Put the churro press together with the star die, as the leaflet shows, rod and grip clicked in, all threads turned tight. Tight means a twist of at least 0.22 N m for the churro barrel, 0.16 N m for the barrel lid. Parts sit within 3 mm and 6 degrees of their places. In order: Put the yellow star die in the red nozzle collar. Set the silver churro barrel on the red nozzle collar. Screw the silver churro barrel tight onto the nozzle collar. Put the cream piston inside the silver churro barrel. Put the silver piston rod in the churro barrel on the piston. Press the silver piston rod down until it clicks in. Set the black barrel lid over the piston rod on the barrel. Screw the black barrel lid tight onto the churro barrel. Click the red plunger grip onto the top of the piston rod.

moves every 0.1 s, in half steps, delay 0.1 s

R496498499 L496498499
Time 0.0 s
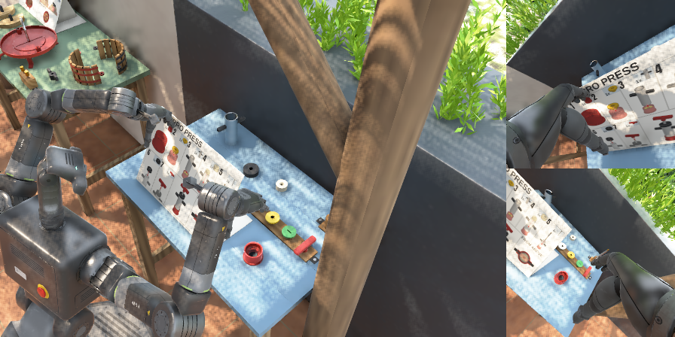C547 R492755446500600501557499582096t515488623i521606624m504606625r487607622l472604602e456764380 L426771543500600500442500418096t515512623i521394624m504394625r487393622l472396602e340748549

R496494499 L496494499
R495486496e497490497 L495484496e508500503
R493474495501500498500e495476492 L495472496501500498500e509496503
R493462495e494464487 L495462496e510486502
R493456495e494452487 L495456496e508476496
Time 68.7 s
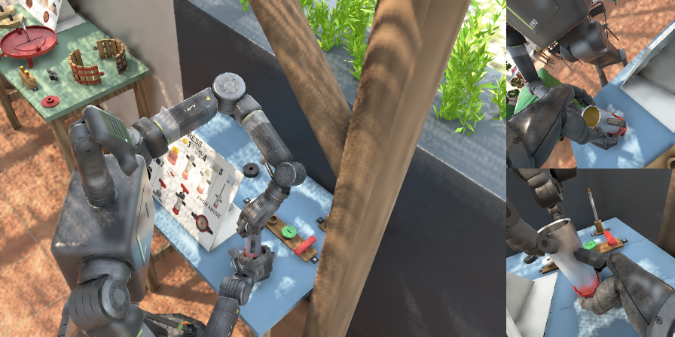C547 R502827468477558578596500528052t515515624i524581626m507581625r490543556l478541551e460801350 L502796469500600500586500552043t515483625i524426625m506424625r490459565l478461559e482724537

L496498498500518500500r500500497e510492485
L496498498500552500500t504465489i498518496m500519494r500500497l501500498
L497498496500560500500l500500498
L498498495500538500500t502465489r500500497l500500498
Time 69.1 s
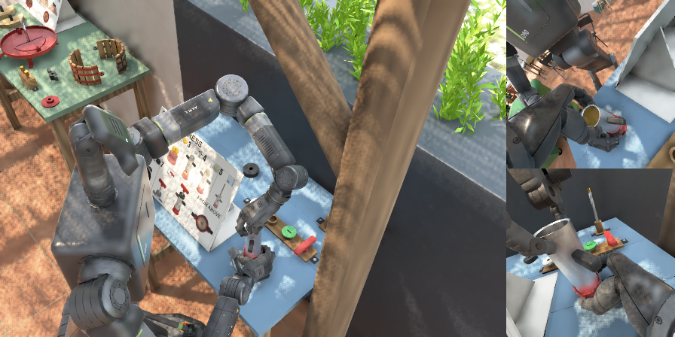C547 R502827468477558578596500528052t516514624i524581626m507581625r490543556l478541551e460801350 L502796469500600500595500533040t518481624i524426625m505426625r490459562l479460555e484723533

Lt498464488l500500498
hold
Lt496464488r500499497l500499498
L497498501500504500500
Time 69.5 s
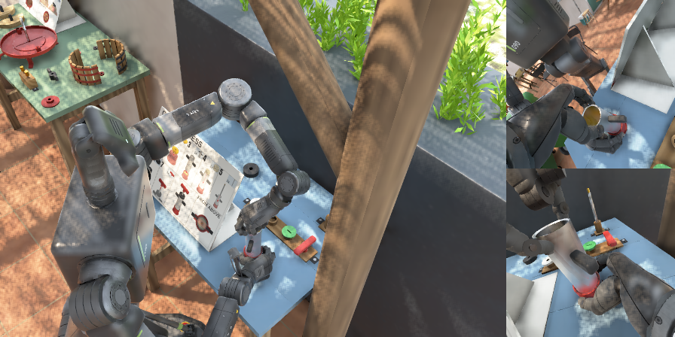C547 R502827468477557579596500527052t516514624i524581626m507581625r490543556l478541551e460801350 L502796469500600499597500523040t520482624i524427625m506426625r490460559l479460553e486724530

L497500501500518500500
L498500499500532500500t495464488r499499499l500499499e515496474
L496500498500528500500
hold
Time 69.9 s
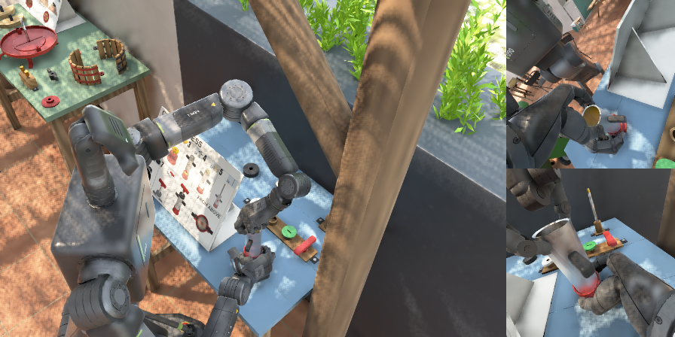C547 R502827468478558579596500527052t516514624i524581626m507581625r490543556l478541551e460801350 L502796469500600499599500510040t518482624i524427625m506426625r490458557l478459551e488723528

L496498498500504500500t497464488r500499499
hold
hold
L498498499500512500500
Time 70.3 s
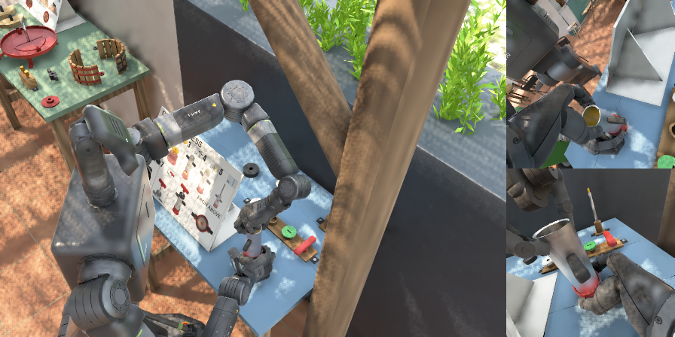C547 R502827468478557579596500527052t516514624i524581626m507581625r490543556l478541551e460801350 L502796469500600499600500508040t517482624i524427625m506426625r490457556l478458551e488723527

L498498499500522500500
L496498498500518500500
hold
Lt496464488
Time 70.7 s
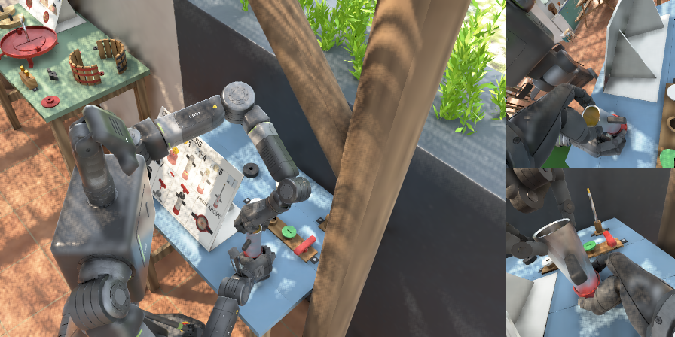C547 R502827468478557579596500527052t516514624i523581625m507581624r490543556l478541551e459801350 L502796469500600499600500498040t517482624i524427625m506426625r490457556l478458551e489723526

hold
hold
L498498499500512500500
Rt501537490 L498498499500520500500
L497498496500518500500t495464488
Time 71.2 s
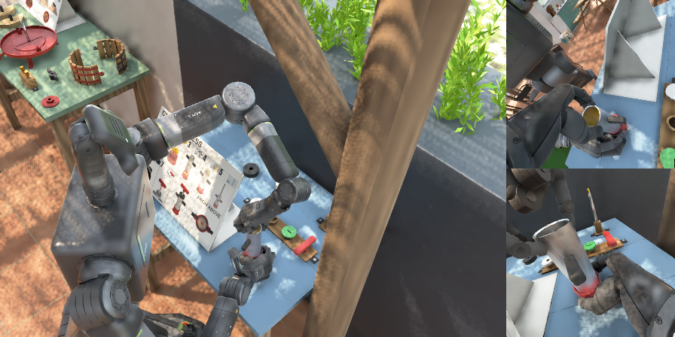C547 R502827468478557579596500527052t516514624i523581625m507581624r490543556l478541551e459801350 L502796469500600499600500494040t517482624i524427625m506426625r490457556l478458551e489723525

hold
L496498498
hold
Lt493464488
Rt500520497i499492499m500491498 Lt496481496i499509499m501509498
Rt500501500i500500501m500499500 Lt501500500i500500501m500501500
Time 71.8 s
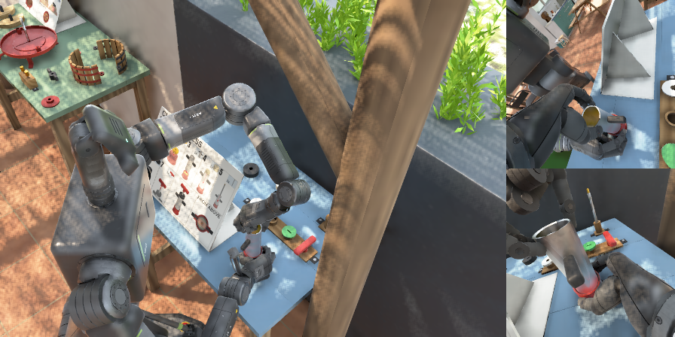C547 R502827468478557579596500527052t516513624i523580625m507581624r490543556l478541551e459801350 L502796469500600499599500490040t517482624i523427625m506426625r490457556l478458551e490723524

Rt500499500i500501500m500501500 Lt500501500i500499500m500499500
Rt500499500i500502500m500502500 Lt499501500i500499500m500498500
Rt500499500i500502500m500502500 Lt498501500i500498500m500498500
Rt500499500i500503500m500503500 Lt499502500i500498500m500498500
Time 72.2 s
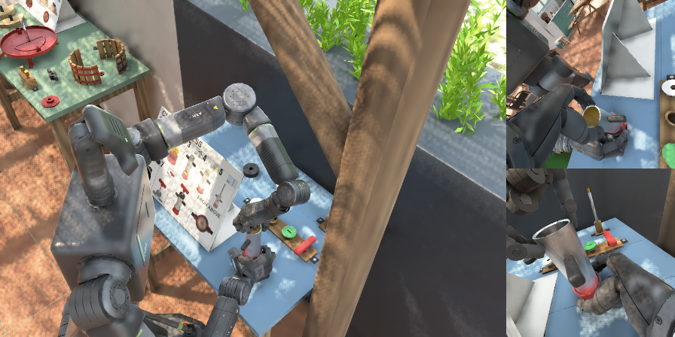C547 R502827468477557579596500528057t516510624i523582626m506583624r490543556l478541551e460801350 L501796469500600499599500489045t518485625i524425626m506424626r490457556l478458551e490723524

Rt500491500i500508500m500508501r500499504l500500502 Lt498508499i500492499m500492499r500500503l500500502
Rt500488500i500512500m500513501r500499503l500499503 L498498499m500493500r500501504l500501503
Rt499491500i500509500m500509501r500498507l501498506 Lt498504500i500494500r500502507l501503504
Rt499497500i500503500m500503500r500499504 Lt499500500m501499500l501502505
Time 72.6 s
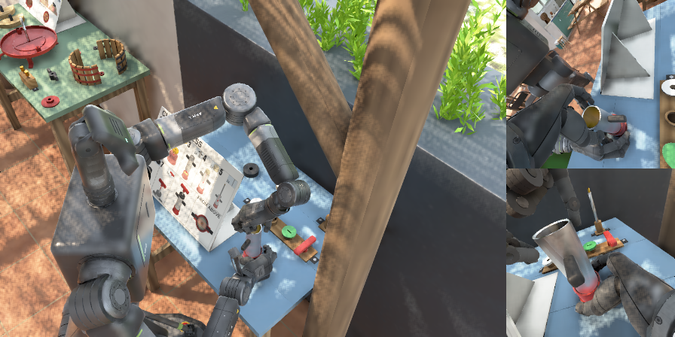C547 R502827468477557579596500528077t516501625i523593626m506593625r490542559l478541553e460800350 L502796469500600499599500488059t516491624i524418625m506417625r490458559l478459553e490723524

R503496484m500499500l500500503 L497484501r500499503l500500503
R511490459r500500502l500500502 L499458502500498500500r500500502l500500503e495476502
R516486441 L504452515500484500500t499499500i500501500r500500502e484470519
R514484440r500500502 L510472538502464501500r500501502
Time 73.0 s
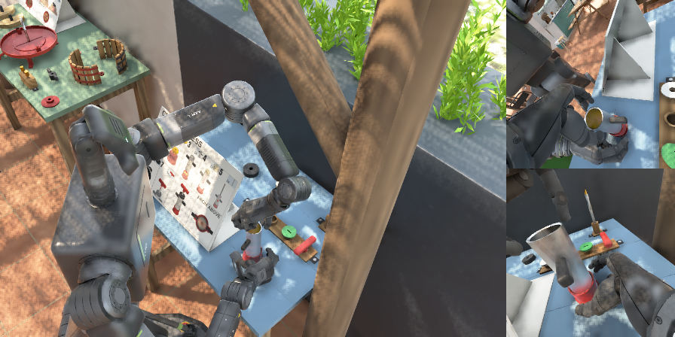C547 R504826463477558578596500528079t515500625i523594626m506594625r490541563l478540558e461799347 L502791469500600499599500490060t516491624i524416626m507416625r490459564l478461558e489721524

R510488458r500500502l500500501 L514498563500446500500l501500501
R504494482 L518514573500436500500
L520520577500434500500e450514571
Rr500499501 L519522574500436500500e450510562
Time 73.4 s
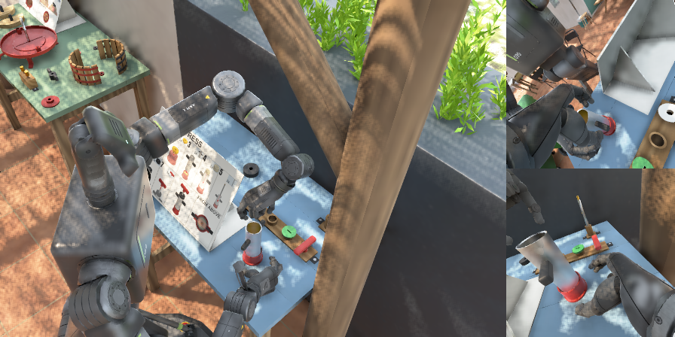C547 R505825456477557579596500528079t515500625i523594626m506594626r490541565l478540559e462794339 L505791481500600499596501527059t515490624i524417626m507416625r490459566l479461559e482721536

L518520569501436498500
L519520565501434498500
L520520563500434500500
L520522563500436500500e450512542
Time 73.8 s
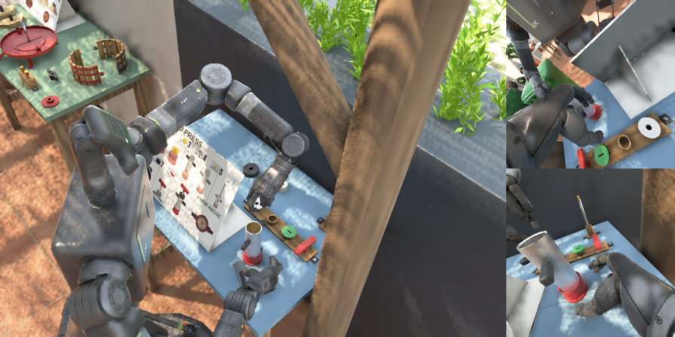C547 R505825456477557579596500528079t515500625i523594626m506594626r490540566l478540559e462794339 L510796496500600499574500567059t515490624i524417626m507416625r490459566l479461559e472724548

L521522562500436500500
L522520560501436498500
L520522559500436500500
L521520557500436500500
